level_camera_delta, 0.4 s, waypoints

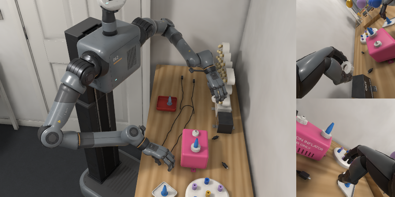R 81 1178 890, 31 94 -14, 86 -34 -38, 48, tips 17 15 124, 26 79 125, 6 79 124, -15 79 121. L 359 1060 1225, 25 95 -19, -28 25 93, 36, tips 17 -21 124, 26 -75 125, 6 -73 124, -14 -68 121. Base. Camera 1284, 0 66 75, 100 0 0

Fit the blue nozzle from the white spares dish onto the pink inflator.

R493500408500523498501t500500500i500500500m500501500r500500500 L500500500500500500485t503479495i499515497m500506499r500500500 B500500500
